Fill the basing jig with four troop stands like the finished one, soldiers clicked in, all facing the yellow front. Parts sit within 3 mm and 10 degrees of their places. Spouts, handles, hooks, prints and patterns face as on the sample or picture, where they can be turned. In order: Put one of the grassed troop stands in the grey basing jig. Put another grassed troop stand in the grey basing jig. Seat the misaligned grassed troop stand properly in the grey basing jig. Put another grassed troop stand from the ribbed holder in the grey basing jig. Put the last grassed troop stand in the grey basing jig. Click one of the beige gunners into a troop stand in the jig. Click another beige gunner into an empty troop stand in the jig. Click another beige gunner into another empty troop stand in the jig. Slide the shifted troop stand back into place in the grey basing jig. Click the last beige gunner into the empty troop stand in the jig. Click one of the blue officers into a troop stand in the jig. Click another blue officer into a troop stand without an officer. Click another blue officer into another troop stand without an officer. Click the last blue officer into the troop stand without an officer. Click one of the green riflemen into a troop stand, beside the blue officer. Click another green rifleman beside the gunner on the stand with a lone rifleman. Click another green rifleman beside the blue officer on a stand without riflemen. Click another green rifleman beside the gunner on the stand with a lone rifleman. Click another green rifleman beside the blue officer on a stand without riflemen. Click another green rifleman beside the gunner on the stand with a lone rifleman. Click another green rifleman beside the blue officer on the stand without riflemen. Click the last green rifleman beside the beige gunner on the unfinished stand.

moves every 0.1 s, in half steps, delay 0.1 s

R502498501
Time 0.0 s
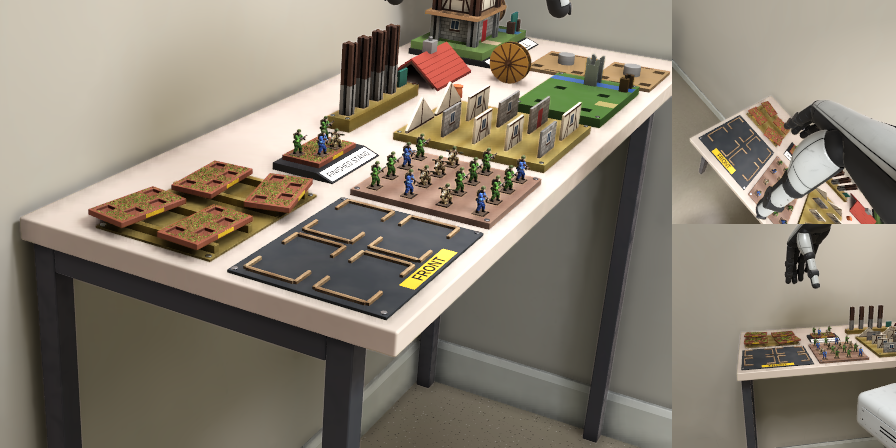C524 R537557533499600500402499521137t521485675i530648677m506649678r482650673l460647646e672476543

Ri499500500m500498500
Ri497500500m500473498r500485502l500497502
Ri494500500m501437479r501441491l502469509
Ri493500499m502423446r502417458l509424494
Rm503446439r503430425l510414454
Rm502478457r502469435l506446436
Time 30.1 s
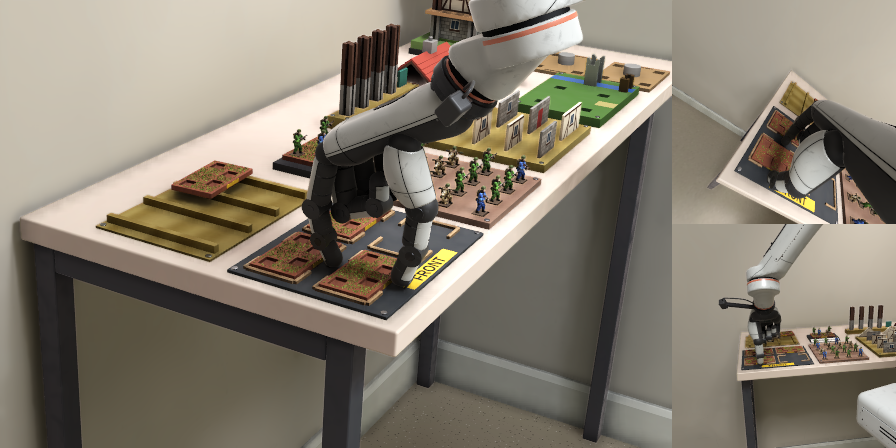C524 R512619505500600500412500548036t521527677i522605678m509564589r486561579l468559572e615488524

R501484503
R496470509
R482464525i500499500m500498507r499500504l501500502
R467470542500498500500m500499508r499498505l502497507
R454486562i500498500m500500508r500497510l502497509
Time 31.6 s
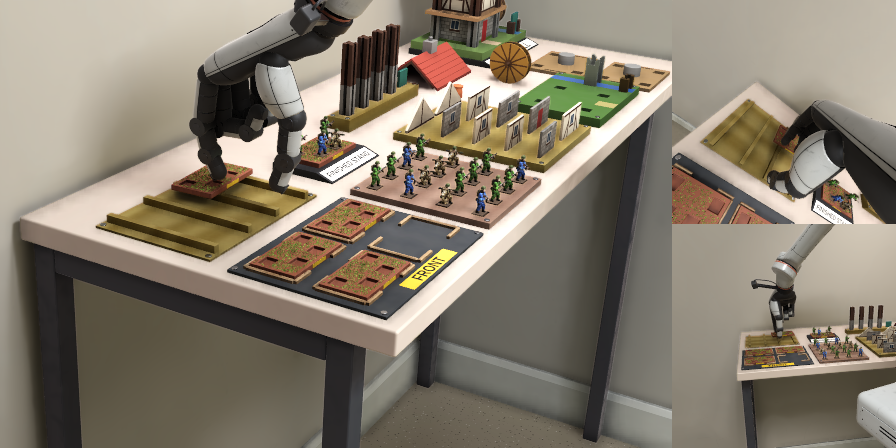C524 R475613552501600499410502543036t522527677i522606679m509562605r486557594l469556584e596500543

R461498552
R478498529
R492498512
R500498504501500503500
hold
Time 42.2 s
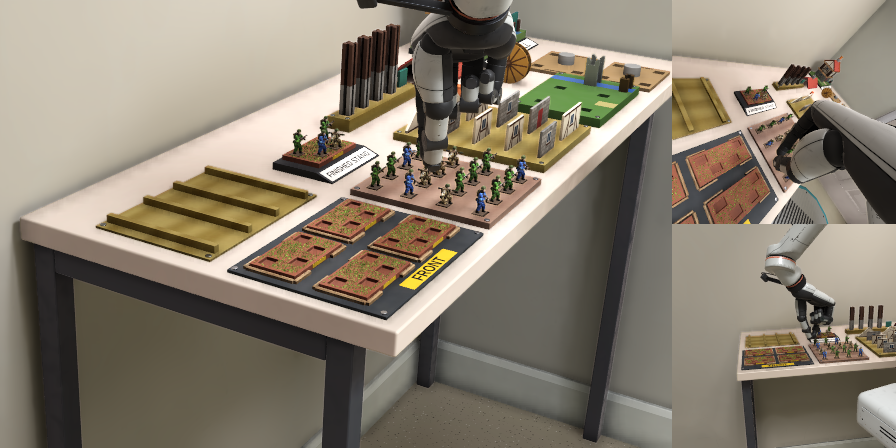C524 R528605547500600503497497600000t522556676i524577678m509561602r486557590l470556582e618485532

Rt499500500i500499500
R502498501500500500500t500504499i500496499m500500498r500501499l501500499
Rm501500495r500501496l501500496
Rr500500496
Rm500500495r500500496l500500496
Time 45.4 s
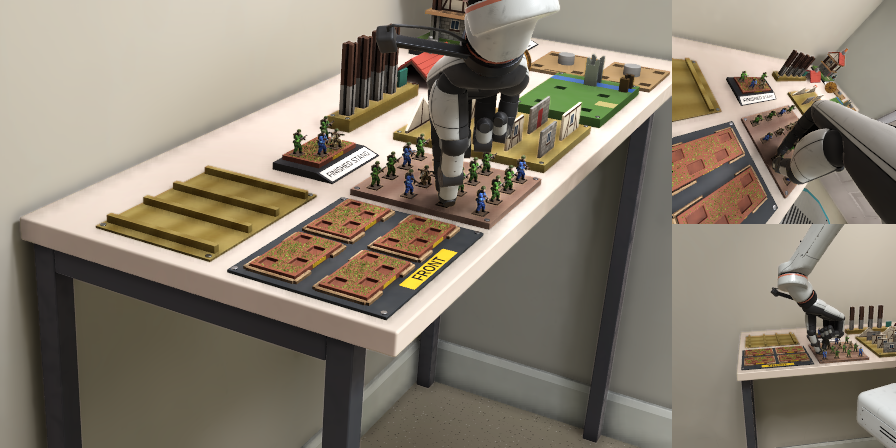C524 R535617555500600503496497600000t521552677i523581679m509562605r486557594l470556585e617485534

Rm500499495r500500496
R502496501t501506499i501495499r500500496l501501496
R502484501m500500495r500500496l501501496
R500468500m500500495r500500496
R497452497t500505499r500501496l500501497
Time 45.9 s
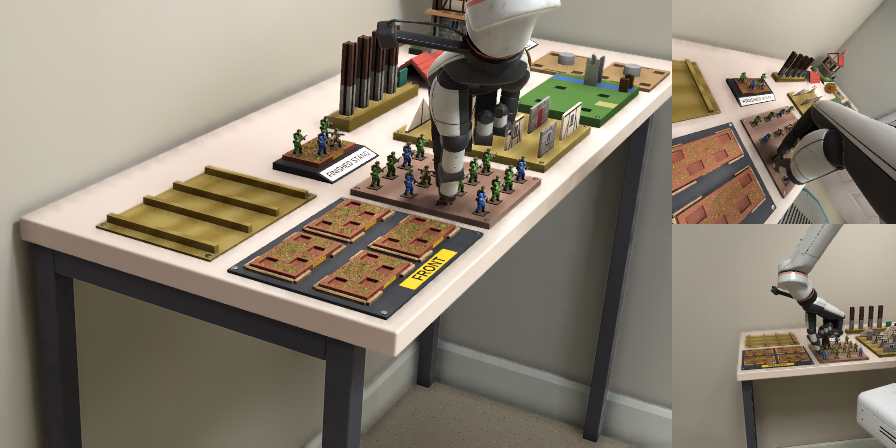C524 R535614554499600503496497600000t522552677i523581678m509562598r486557587l470557579e619484534

R490444489m500501496l500501497
R473458472
R456478456r499502498
R442494440
R436500433
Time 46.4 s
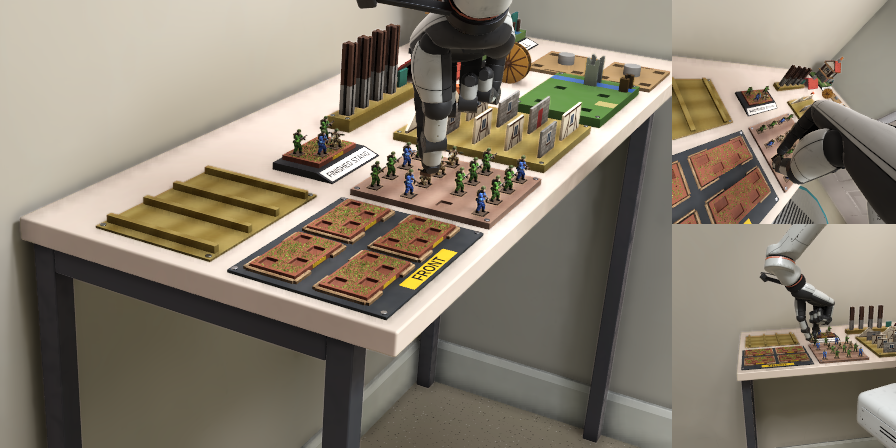C524 R524605543500600503496497600000t521552677i523580678m509563594r486559584l470558576e616486531

R430500428500500500500
R431500429
R430500428
R434500432
R440498439
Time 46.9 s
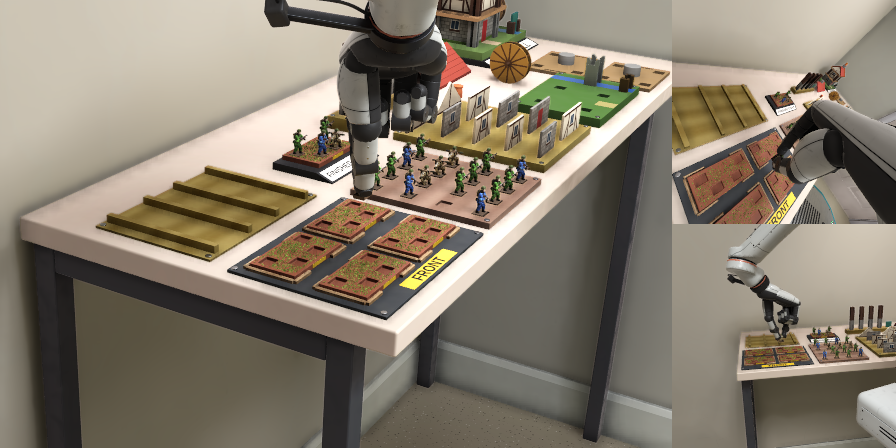C524 R506605525501600504496496600000t521552677i523580678m509563594r486559584l470558576e601498521

R454498452
R471502471
R486506487
hold
R502502501
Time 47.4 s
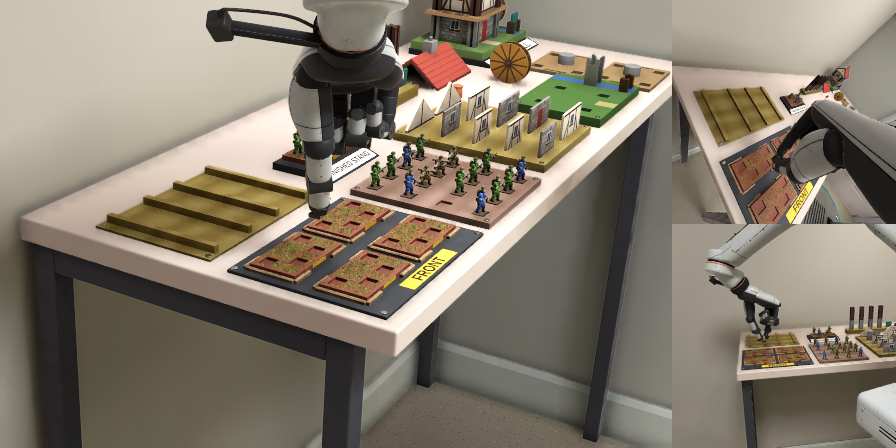C524 R499606517500600504496496600000t521552677i523580678m509563594r486559584l470558576e595505517

hold
hold
hold
hold
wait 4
R502510501
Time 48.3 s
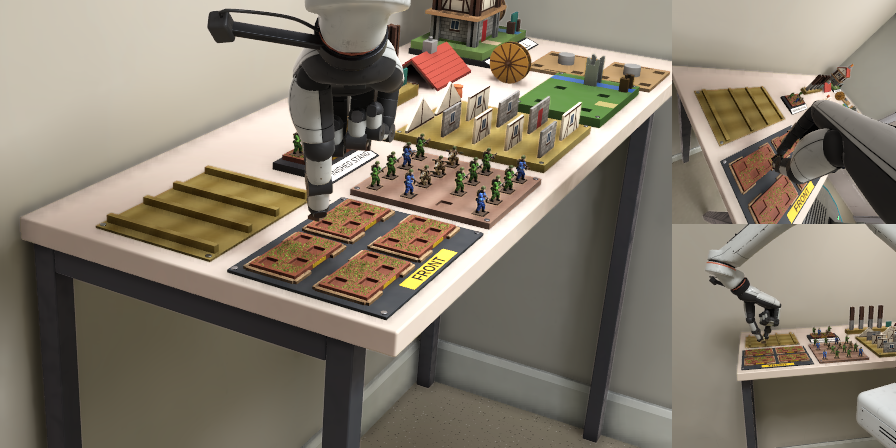C524 R499607517500600503496497600000t521552677i523580678m509563594r486559584l470558576e595505517

R502522501
R503530499
R503530499
R502524501t501505498
R501514503
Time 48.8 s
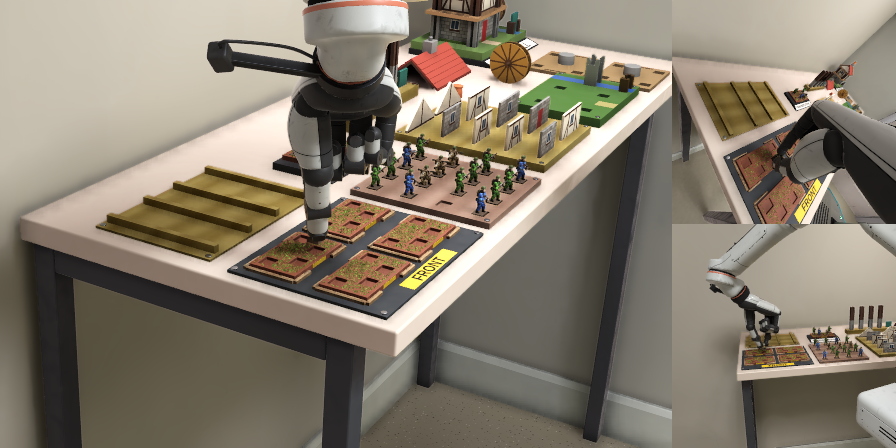C524 R499615517500600504496496600000t522552676i523580678m509563594r486559584l470558576e593508516

R502508501
R502506501
hold
hold
R504498502
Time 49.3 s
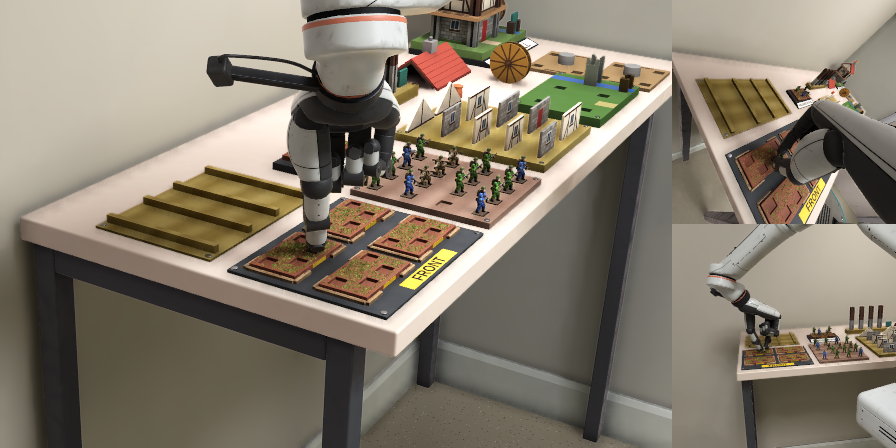C524 R499616517500600503496497600000t522552676i523580678m509563594r486559584l470558576e592509516

hold
Rt501503499i500496499
Rt500501500i500499500
Rt500499500i500501500
Rt500499500i500501500
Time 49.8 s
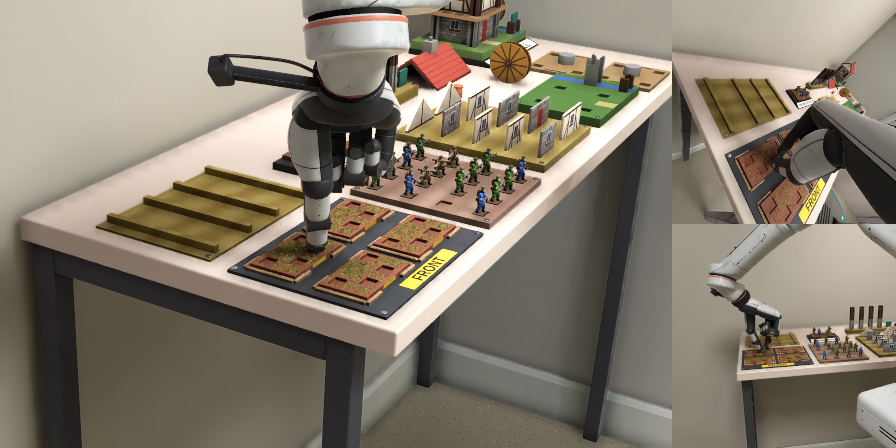C524 R499616517500600503496497600000t522551677i523581679m509563594r486559584l470558576e592508516

Rt500498500i500502500
Rt500498500i500503500
Rt500497500i499504500
Ri499504500m500500503r500499503l500499502
Rm500499507r500501504
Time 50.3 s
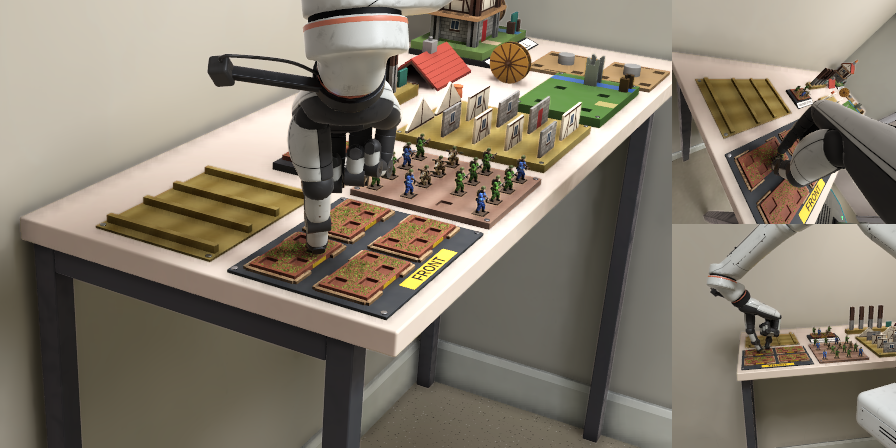C524 R499616517500600503496497600005t522548676i522585678m509563595r486559584l469558576e592508516

Rt500499500m500499507r500501505l500499502
R502496501m499499507r500501504l500500502
R501486503496500500500m499500503l500500502
R503476503494500499500t500502500i501496499m499500504r500497505l501499506
R505482504496500500500t500504500i501494500m500500502
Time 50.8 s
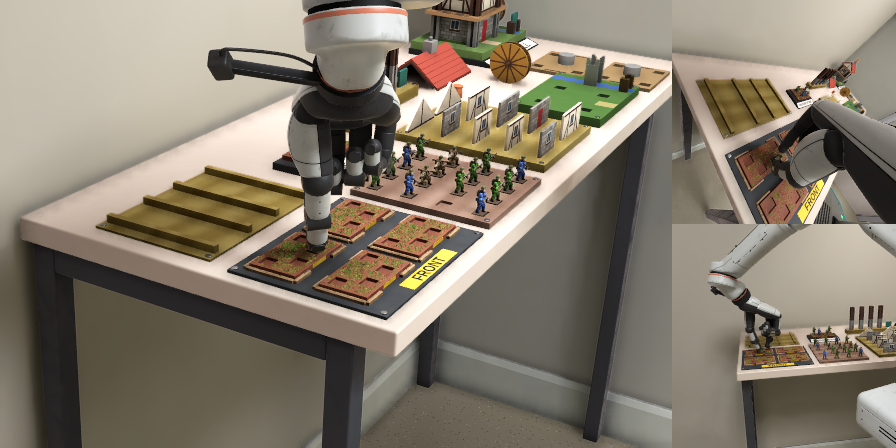C524 R499614517500600501496499600005t522547676i522586678m509562604r486559591l469556581e593507517

R505494503t500504500
R504500502t500504500i500495500
Rt499504500i500494500
R502502501i500494500
Rt500504500i501495500
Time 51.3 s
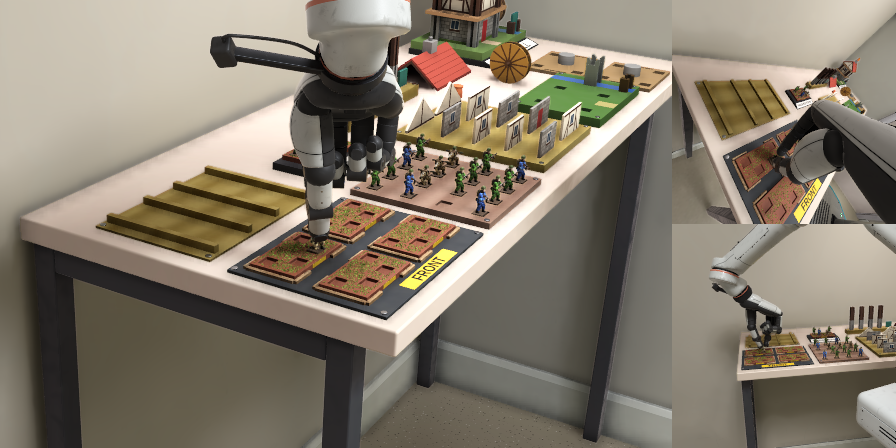C524 R499614517500600500496500600000t521554677i523576679m509562605r486557594l470556584e594506517

R504506500t501500500
R506510501t501503499i501495498m500500498r500500498l501500498
Rm500500496r500500496l501501496
Rm500500495r500500496
R504504502m500500495r500500496l500501497
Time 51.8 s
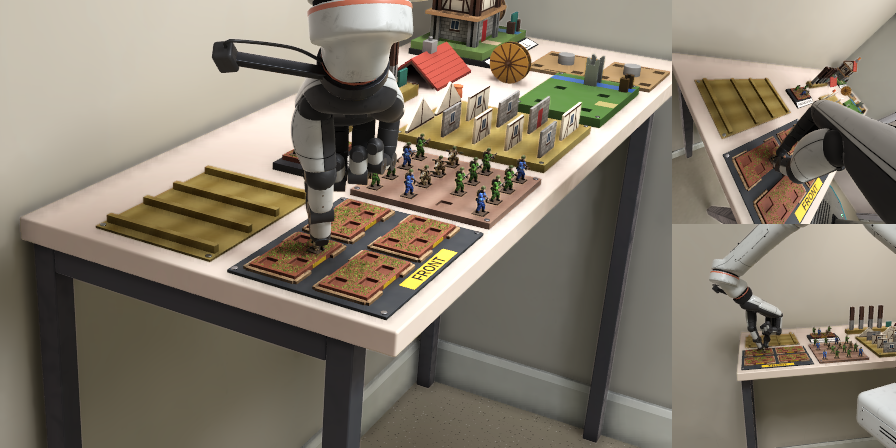C524 R499615517500600500496500600000t521553677i523576679m509562602r486557590l470556581e594506517

hold
Rm500500497r500501497l500500498
R500504504
R497504505
hold
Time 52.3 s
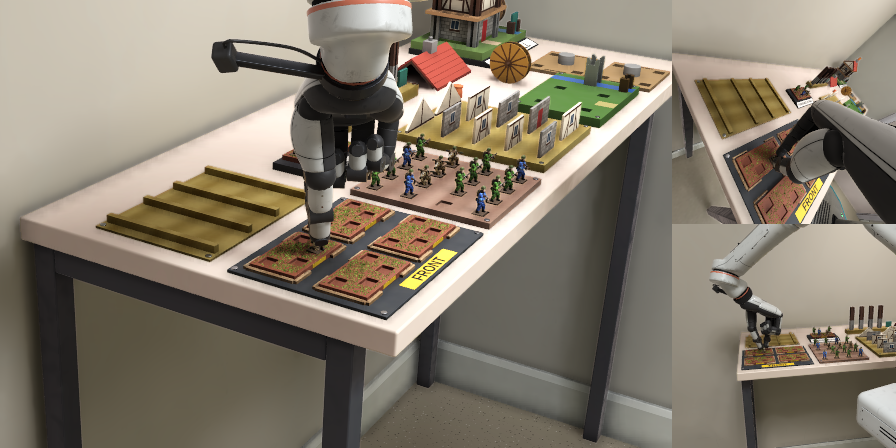C524 R499615517500600500496500600000t521553677i523576679m509562597r486558587l469557578e593507517

hold
hold
R504500502t500503499i500497499r500501499
R504496502t500501500i500499500r500501500
R505482503t500499500i500501500r500499500
R506468507t500498500i500501500r500499500
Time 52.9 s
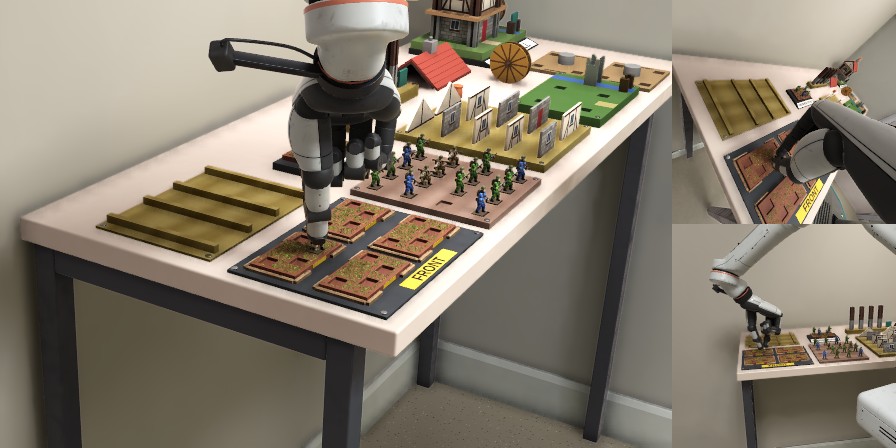C524 R499613518500600500496500600000t522553677i523576679m509562597r486558587l469557578e594506517

R514462522t500497500i500504500m500500501r500500501l500500501
R527466541t500494500i499509500m500500503r500500503l500500502
R541478565t500497500m500499505
R550492582m500499505r500500503l500500502
R555498591503500499500m500500503r500500503l500500502
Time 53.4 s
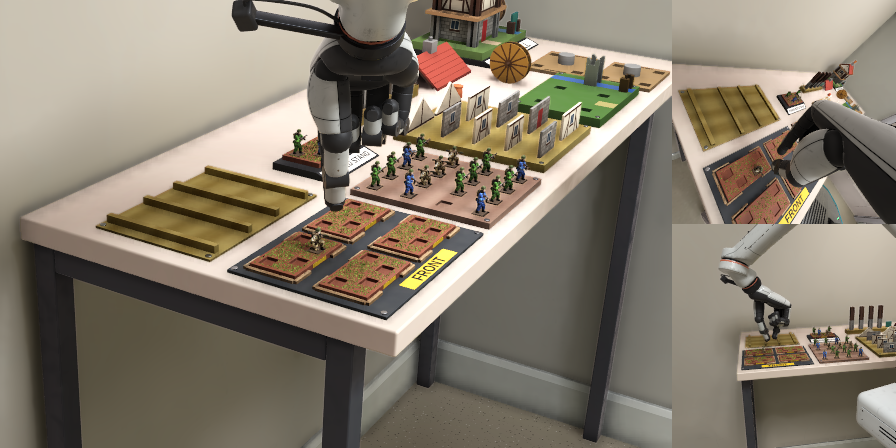C524 R507607531500600500496500600004t521548677i523584678m509561602r486557590l469557580e602496525

R557496592m500501503r500500503l500500502
R558498590r500500503l501500502
R556498589504502500500
R555498591l501499502
R554498589
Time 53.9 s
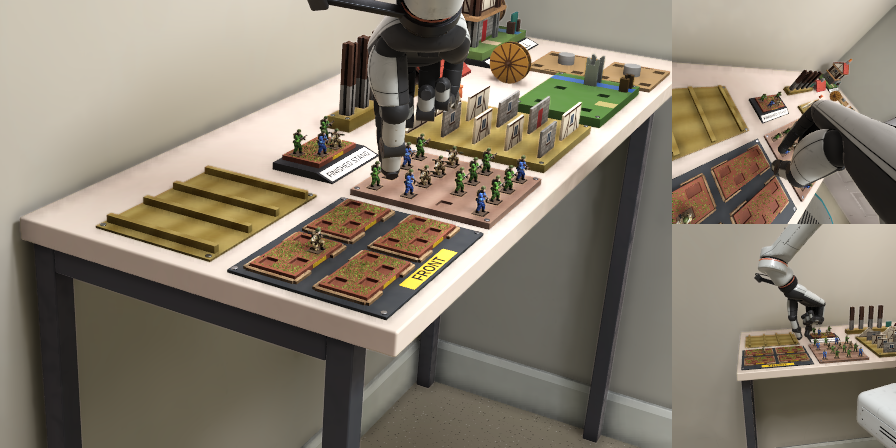C524 R521607553499600502496498600004t522548677i522585678m509562605r486557593l470556583e614486535

R548500577503500499500
R537504559
R521506532
R509504513
hold
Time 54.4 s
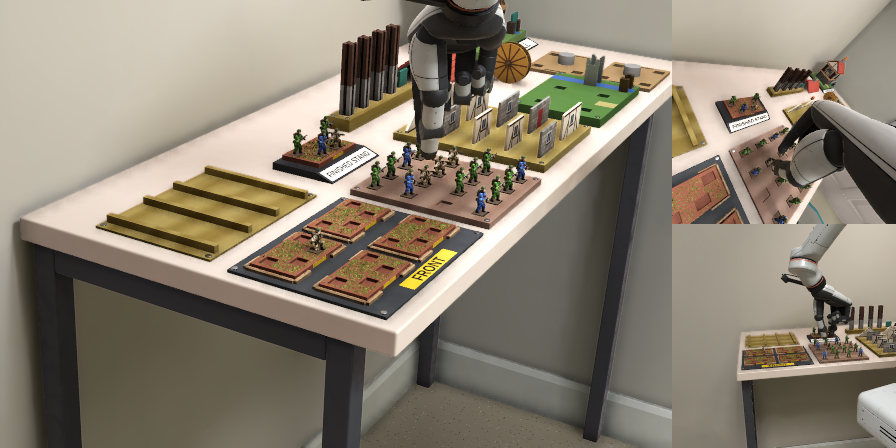C524 R531608569500600502496498600004t521548677i522585678m509562605r486557594l470556584e620483539

hold
R500498500502500501500
hold
hold
hold
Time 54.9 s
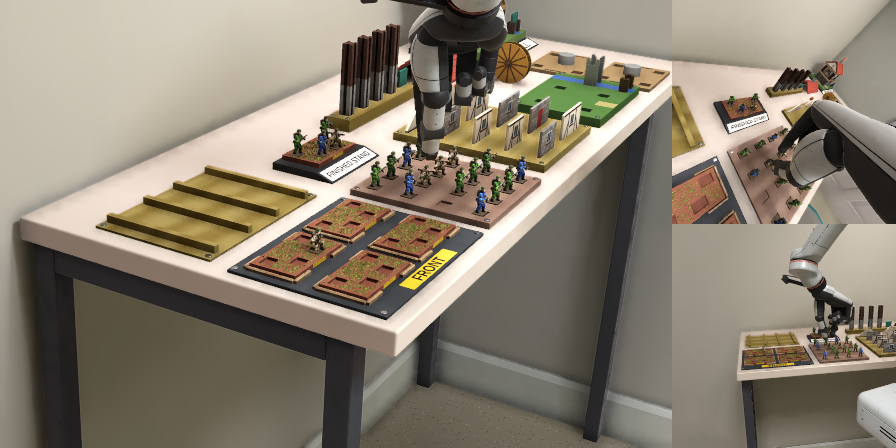C524 R530608569500600503496497600004t521548677i522585678m509562605r486557594l470556584e619483539

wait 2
R502510501
R502522501
R502528501
R502528501
R502524501
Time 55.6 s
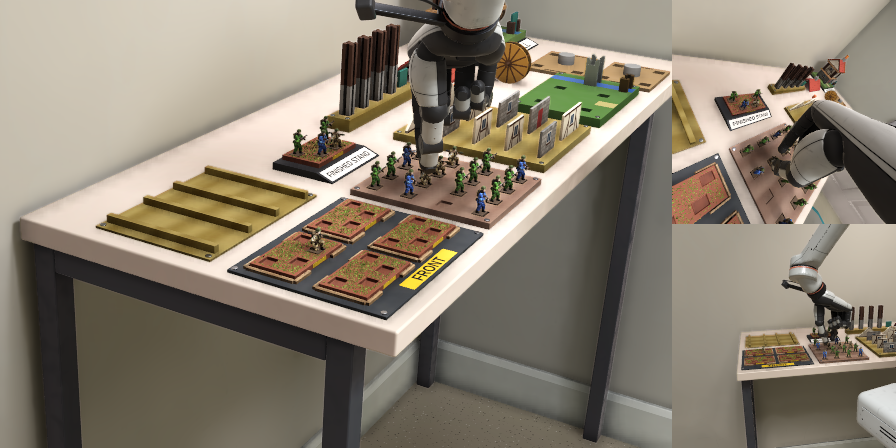C524 R530615569500600503496497600004t521548677i522585678m509562605r486557594l470556584e616485539

R504518502t500503500i500496500
R502508501t500505500i501494500
R502504501t500505500i501494500
Rt500505500i501494500
Rt500502499i500496498r500500499
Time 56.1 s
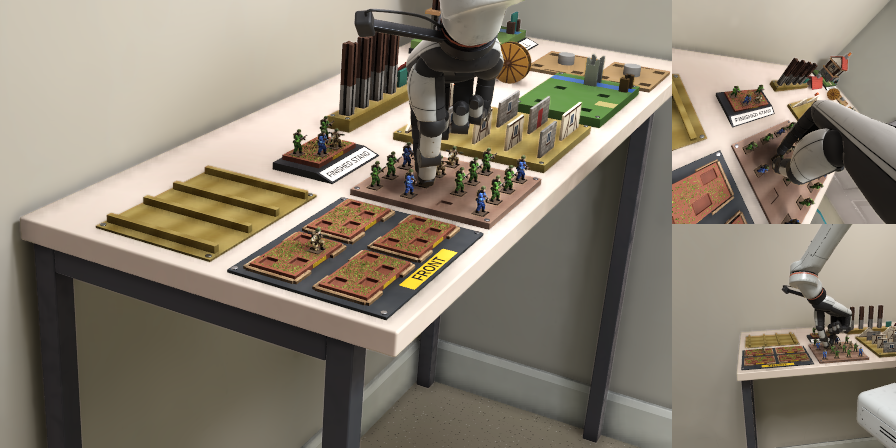C524 R530617569500600503496497600000t521552677i523581679m509562605r486557594l470556584e614486539

Rt500503499i500495498m500500496r500500496l500500497
Rt500503498
R502496501i501497499m500500495r500500496l501500496
R502484501m500500496r499501497l501501497
R503468499
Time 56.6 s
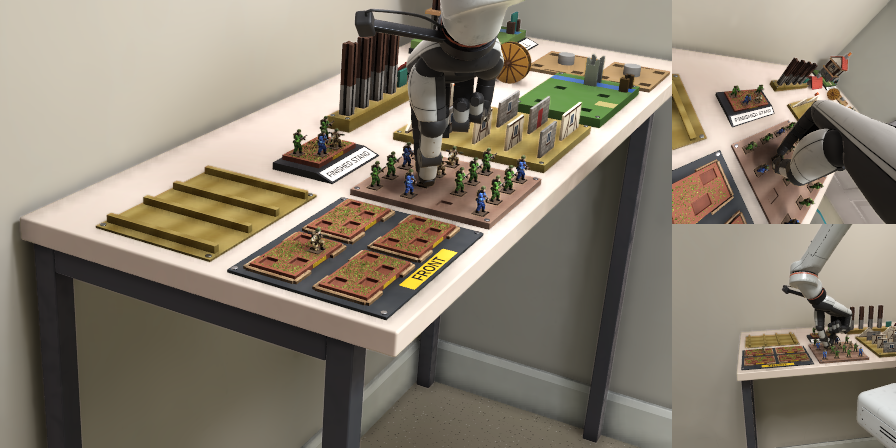C524 R530615569500600503496497600000t521551676i523580678m509562599r486558588l470556580e615486539

R501450494t501504499m500500497r499501498l500501498
R499442484
R492456461
R486478439
R482494419
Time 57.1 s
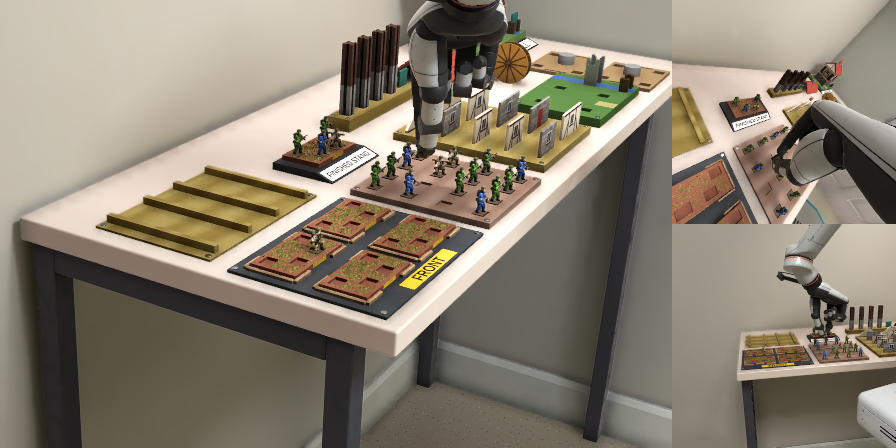C524 R528605559499600504496496600000t522551676i523580678m509562597r486558587l470557578e620483536

R482498406
R481500401
R479500402
R479500402
R479500402498500499500
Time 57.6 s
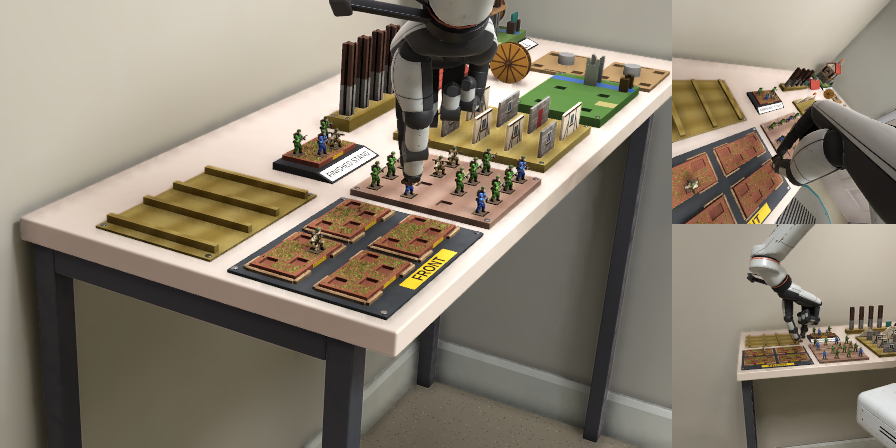C524 R523605535500600504496496600000t522551676i523580678m509562597r486558587l470557578e613488526

R481500403
R480500405
R483498417
R485500432497500501500
R492504459
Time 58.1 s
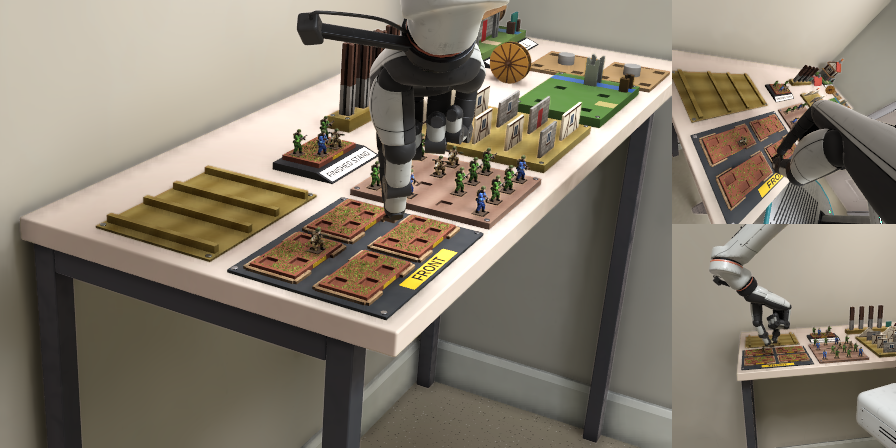C524 R517605510500600504497496600000t522551676i523580678m509562597r486558587l470557578e606496516

R498506481
R500504496
R500502500
hold
hold
